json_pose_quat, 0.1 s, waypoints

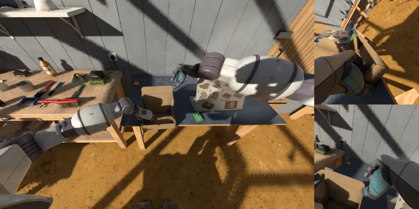R 669 -110 1122, 12 36 -93, 99 7 16, 37, tips 22 29 153, 30 87 155, 6 87 154. L 595 90 830, 35 12 -93, -6 99 11, 50, tips 21 -23 153, 30 -93 155, 6 -93 155. Base. Head 0 49. Camera 138 0 1518, 66 0 -75, 0 -100 0
{"right": {"position": [0.669, -0.110, 1.122], "rotation": [0.077, -0.658, -0.728, -0.176], "gripper": 0.037, "thumb": [0.022, 0.029, 0.153], "index": [0.030, 0.087, 0.155], "middle": [0.006, 0.087, 0.154]}, "left": {"position": [0.595, 0.090, 0.830], "rotation": [0.177, -0.018, 0.982, 0.059], "gripper": 0.050, "thumb": [0.021, -0.023, 0.153], "index": [0.030, -0.093, 0.155], "middle": [0.006, -0.093, 0.155]}, "base": [0.000, 0.000, 0.000], "head": [-0.002, 0.849]}

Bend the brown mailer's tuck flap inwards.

{"right": {"position": [0.675, -0.074, 1.114], "rotation": [0.010, -0.656, -0.729, -0.197], "gripper": 0.038, "thumb": [0.022, 0.031, 0.153], "index": [0.030, 0.086, 0.155], "middle": [0.006, 0.087, 0.155]}, "left": {"position": [0.594, 0.092, 0.817], "rotation": [0.174, -0.016, 0.982, 0.075], "gripper": 0.057, "index": [0.033, -0.107, 0.156], "middle": [0.006, -0.092, 0.154]}, "head": [0.001, 0.848]}
